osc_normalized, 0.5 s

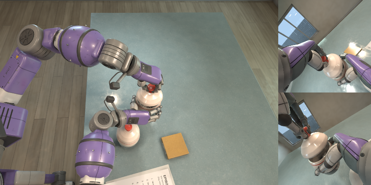R 617 272 183, 44 77 -46, 87 -49 0, 96, tips 16 -13 123, 21 103 125, 3 102 126, -13 98 122. L 619 279 283, 11 11 -99, -99 10 -10, 6, tips 15 -38 122, 22 -60 125, 3 -58 125, -12 -55 122. Camera 509 -81 862, 10 51 -85, 99 -9 6

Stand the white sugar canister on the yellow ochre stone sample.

[0.015, -0.005, -0.002, 0.003, -0.004, -0.007, -0.77, 0.000, 0.000, 0.000, 0.000, 0.000, 0.000, 0.000, 0.000, 0.000, 0.000, 0.000, 0.000, -0.002, -0.002, -0.007, 0.003, 0.003, 0.004, 1.00, -0.007, 0.015, 0.009, -0.002, -0.006, 0.003, 0.000, 0.000, 0.000, 0.000, 0.000, 0.000]
